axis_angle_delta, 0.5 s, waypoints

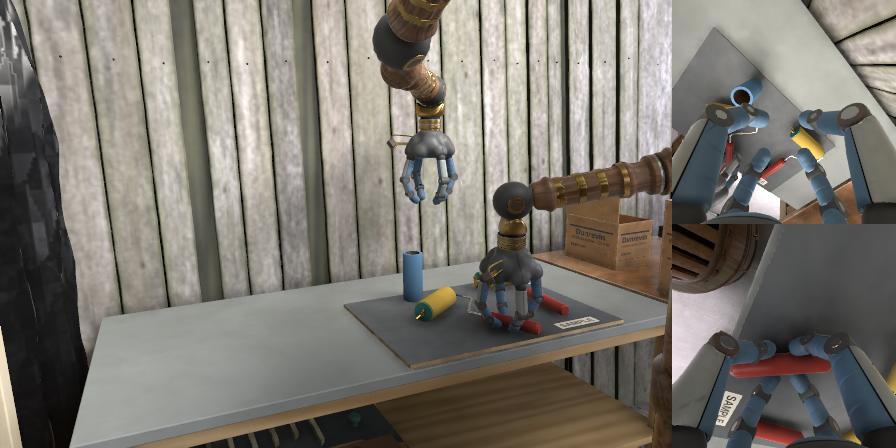R 493 -80 31, 9 -7 -99, 95 -31 11, 36, tips 0 -28 178, 27 -5 177, -3 28 177, -27 7 178. L 814 -67 277, 1 1 -100, 100 -3 1, 60, tips 0 40 179, 40 0 179, 0 -39 179, -40 0 179. Base. Camera -389 669 491, 92 -35 -20, -36 -93 -4

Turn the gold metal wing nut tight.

right position: 0.0 0.0 0.0; rotation: 0.99 0.13 -0.04 0.2; gripper: 6.6; thumb: 0.0 -1.4 0.1; index: 1.9 0.5 0.1; middle: 0.2 1.5 0.1; ring: -1.9 -0.8 0.1
left position: 0.0 0.0 0.0; thumb: 0.0 0.0 0.0; index: 0.1 0.0 0.0; middle: 0.0 0.0 0.0; ring: 0.0 0.0 0.0
base: 0.0 0.0 0.0
